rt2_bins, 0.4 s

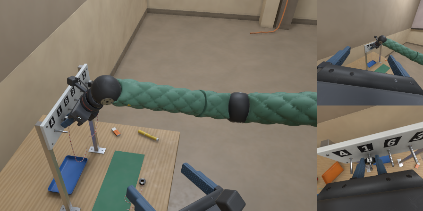R 1082 -182 430, 72 5 -70, 7 -100 0, 29. L 682 145 669, 80 -60 -7, -60 -76 -26, 110. Camera 617 432 1077, 19 -75 -63, -97 -25 0

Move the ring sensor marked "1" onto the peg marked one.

0 128 128 128 128 127 128 155 128 128 128 128 128 128 0
